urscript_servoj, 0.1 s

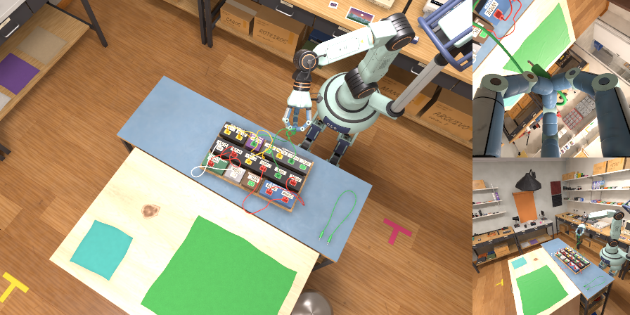R joints 40 -9 101 -127 -66 101, 445 -128 427, 67 31 -67, 61 27 74, 0, tips 0 -6 131, 8 3 135, -8 2 135. Torso joints 255. Base. Camera 1089 -24 1626, -34 -18 -92, -51 86 2
servoj([0.6946, -0.1616, 1.7711, -2.2114, -1.1505, 1.7593])
rq_move(255)
set_thumb([0.000, -0.006, 0.131])
set_index([0.008, 0.003, 0.135])
set_middle([-0.008, 0.002, 0.135])
set_torso([0.255])
set_base([0.000, 0.000, 0.0000])

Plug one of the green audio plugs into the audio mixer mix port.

servoj([0.8491, -0.1378, 1.7667, -2.1849, -1.2876, 1.6340])
rq_move(206)
set_thumb([0.000, 0.012, 0.114])
set_index([-0.023, -0.013, 0.098])
set_middle([0.023, -0.013, 0.098])
